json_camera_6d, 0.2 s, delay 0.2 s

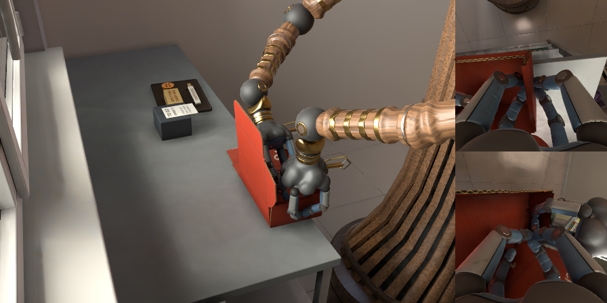R 155 86 1320, 27 92 -27, -51 -9 -86, 0, tips 0 -10 175, 11 4 175, -5 7 172, -65 -1 180. L 196 160 1283, -2 80 60, 85 33 -41, 10, tips 0 16 173, 15 -1 172, 0 -14 172, -15 4 173. Base. Camera 1675, 0 -83 -56
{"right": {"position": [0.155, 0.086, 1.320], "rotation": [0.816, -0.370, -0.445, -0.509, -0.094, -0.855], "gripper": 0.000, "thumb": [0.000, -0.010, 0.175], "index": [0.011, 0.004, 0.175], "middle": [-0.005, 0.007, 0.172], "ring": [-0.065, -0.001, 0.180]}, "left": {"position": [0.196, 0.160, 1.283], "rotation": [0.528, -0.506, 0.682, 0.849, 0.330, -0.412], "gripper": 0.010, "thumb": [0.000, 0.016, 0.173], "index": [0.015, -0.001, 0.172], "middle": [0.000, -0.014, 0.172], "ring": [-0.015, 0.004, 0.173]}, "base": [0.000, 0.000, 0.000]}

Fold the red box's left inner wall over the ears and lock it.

{"right": {"position": [0.154, 0.086, 1.320], "rotation": [0.816, -0.370, -0.443, -0.508, -0.094, -0.857], "gripper": 0.000, "thumb": [0.000, 0.003, 0.167], "index": [-0.009, 0.003, 0.161], "middle": [-0.002, -0.009, 0.160], "ring": [-0.050, 0.000, 0.176]}, "left": {"position": [0.197, 0.161, 1.283], "rotation": [0.533, -0.504, 0.679, 0.846, 0.336, -0.415], "gripper": 0.000, "thumb": [0.000, 0.006, 0.167], "index": [-0.002, 0.016, 0.160], "middle": [-0.006, 0.003, 0.160], "ring": [0.005, -0.016, 0.158]}, "base": [0.000, 0.000, 0.000]}
